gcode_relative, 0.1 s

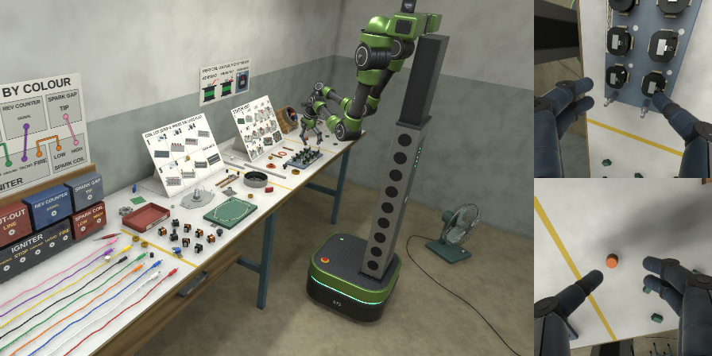R 549 -269 93, 0 0 -100, -20 -98 0, 44, tips 0 -31 145, 12 30 147, -12 31 147. L 410 -27 83, -35 0 -94, 94 2 -35, 65, tips 0 42 145, 12 -41 147, -12 -40 146. Base. Camera -439 2006 914, 43 -78 -45, -85 -52 9

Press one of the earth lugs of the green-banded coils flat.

T1 G91 G1 X0.0 Y0.0 Z0.0 A0.0 B0.0 C0.0 S44.0
T2 G91 G1 X0.1 Y-0.2 Z-4.5 A0.0 B0.0 C0.0 S66.1
